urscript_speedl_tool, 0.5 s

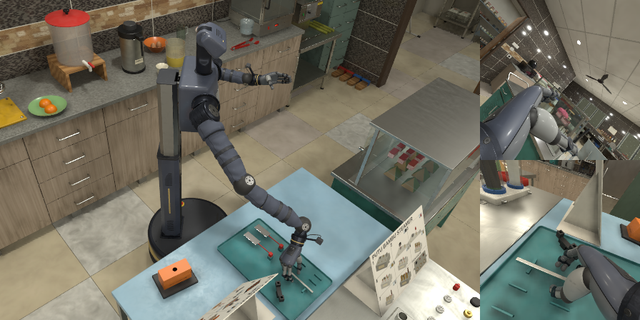R 369 1499 955, 25 93 -27, -73 0 -68, 37, tips 15 21 125, 24 74 126, 6 73 126, -10 40 66, -21 39 59. L 327 1138 1929, 51 -8 -86, -80 33 -50, 96, tips 15 12 123, 21 -106 124, 4 -106 125, -13 -107 122, -28 -104 102. Base. Camera 2308, 6 67 74, 100 -9 0

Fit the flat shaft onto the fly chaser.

speedl(in_tool([-0.001, 0.000, 0.008, 0.00, 0.00, 0.00]), a=5) # right
rq_move(175) # right
set_thumb([0.000, 0.009, 0.000]) # right
set_index([0.000, -0.012, 0.000]) # right
set_middle([0.000, -0.004, 0.000]) # right
set_ring([0.000, 0.000, 0.000]) # right
set_little([0.000, 0.000, 0.000]) # right
speedl(in_tool([0.000, 0.000, 0.000, 0.00, 0.00, 0.00]), a=5) # left
rq_move(0) # left
set_thumb([0.000, 0.000, 0.000]) # left
set_index([0.000, 0.000, 0.000]) # left
set_middle([0.000, 0.000, 0.000]) # left
set_ring([0.000, 0.000, 0.000]) # left
set_little([0.000, 0.000, 0.000]) # left
set_base([0.000, 0.000, 0.000])
